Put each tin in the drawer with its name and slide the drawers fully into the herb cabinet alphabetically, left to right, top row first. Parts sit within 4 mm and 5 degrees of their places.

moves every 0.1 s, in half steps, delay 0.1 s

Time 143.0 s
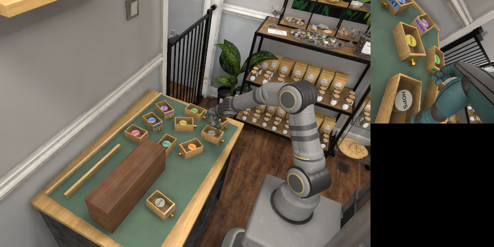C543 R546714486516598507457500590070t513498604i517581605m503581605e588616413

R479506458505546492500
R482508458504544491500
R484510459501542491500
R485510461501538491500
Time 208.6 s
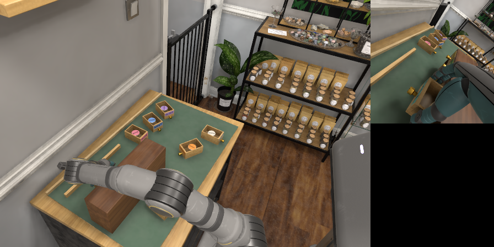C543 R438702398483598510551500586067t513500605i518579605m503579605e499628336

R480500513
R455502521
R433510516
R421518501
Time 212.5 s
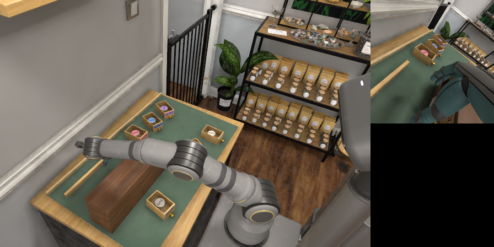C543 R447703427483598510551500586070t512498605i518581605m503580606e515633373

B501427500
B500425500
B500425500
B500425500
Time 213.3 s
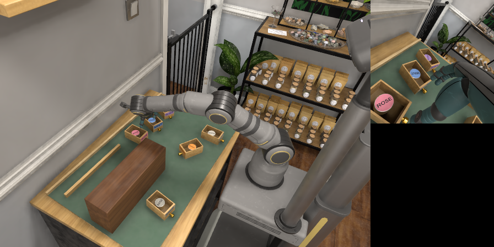C543 R474703482483598510551500586070t512498605i518581605m503580606e541633428

B501440500
B500445500
B500451501
B500458501
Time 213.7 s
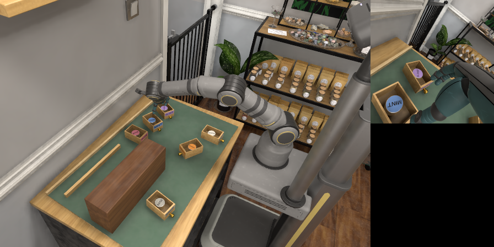C543 R484703504483598510551500586070t512498605i518581605m503580606e551633448

B500465500
B500472499
B500480500
B500489500
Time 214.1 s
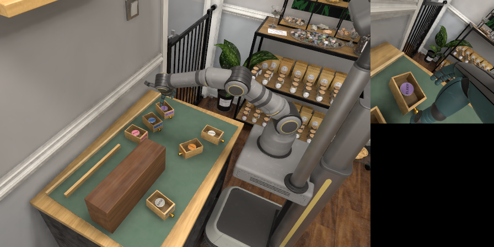C543 R491703516483598510551500586070t512498605i518581605m503580606e557633459

hold
hold
hold
hold
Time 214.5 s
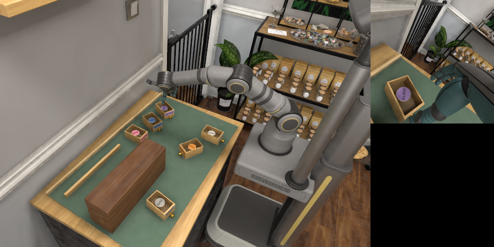C543 R491703517483598510551500586070t512498605i518581605m503580606e557633460

hold
R502500501500494500500
R502502501500488500500
R501504503500476500500
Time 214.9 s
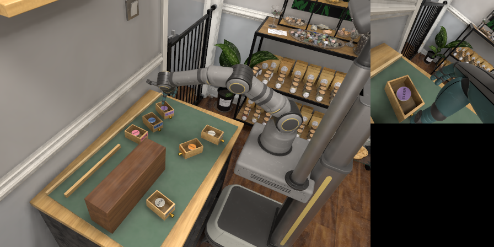C543 R491703517483598510549500587070t513498605i518581605m503580606e558633460

R501504503500466500500
R501506503499456502500
R502506501501452503500
R502508504501452503500
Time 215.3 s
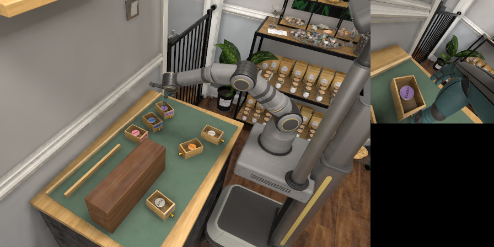C543 R491704518480598505527500596070t513498605i518581605m503580606e562628460

R502508504502452501500
R502508504500452500500
R501506503499452502500
R501506503499452502500
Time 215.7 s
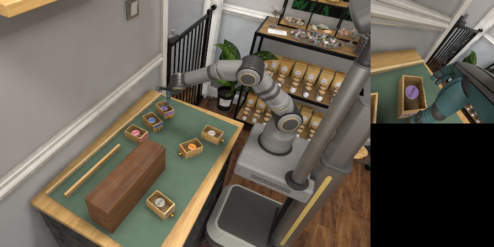C543 R491706518479598500498500600070t513498605i518581605m503580606e566623461

R502506504499452502500
R502508504499452502500
R502508504499452502500
R500508504499452502500
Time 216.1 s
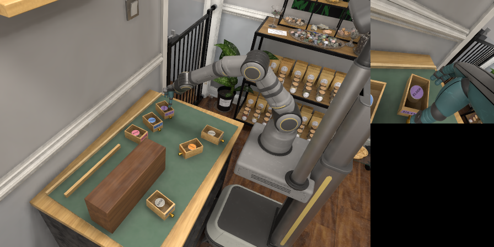C543 R492707518479598493470500595070t513498605i518581605m503580606e570620465

R500508504500452500500
R500508504499452502500
R501508503499452502500
R502508504499452502500
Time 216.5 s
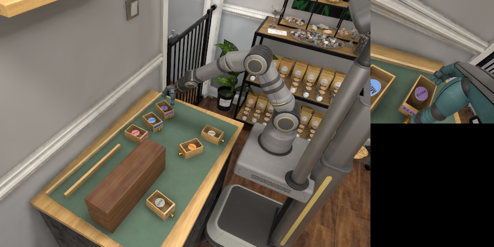C543 R492709518482597487443500582070t513498605i518581605m503580606e574619474

R501508503499452502500
R501508503497452501500
R500508504497452501500
R500506504497450501500
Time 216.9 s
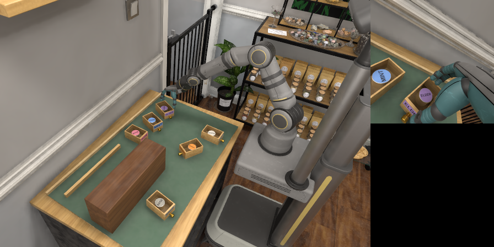C543 R492711518485597483425500566070t513498605i518581605m503580606e579620485

R498506503499450502500
R499506502499450502500
R499506502499452502500
R498506503499452502500
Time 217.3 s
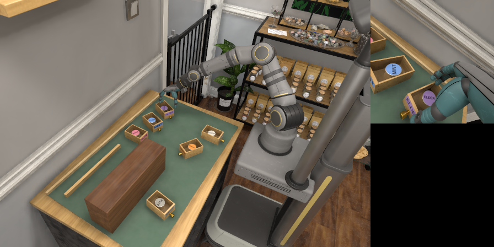C543 R492712518491597479409500541070t513498605i518581605m503580606e587628501

R500506504499452502500
R501508503497452501500
R501508503497452501500
R499508502497450501500
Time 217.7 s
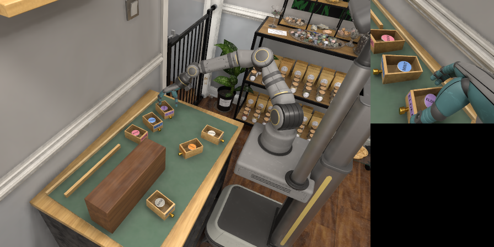C543 R492713519498597476400500510070t513498605i518581605m503580606e591643513

R499508502500450500500
R498510499500452500500
R498510499500452500500
R498508499498452499500
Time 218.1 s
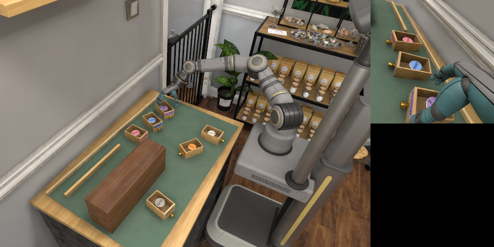C543 R492715519505597476402500480070t513498605i518581605m503580606e588654516

R499508502498452499500
R499506502498454499500
R499508502500456500500
R498514499500464500500
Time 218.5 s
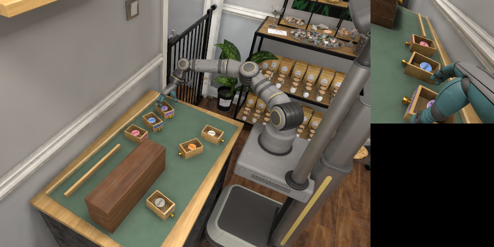C543 R492716519512597477411500454070t513498605i518581605m503580606e579662513

R498524499500474500500
R500534500
R502538501
R502534501
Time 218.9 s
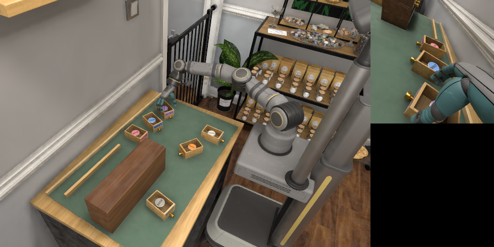C543 R492721519515597479417500444070t513498605i518581605m503580606e574667510

R502528501500500500500
R500516500
hold
hold
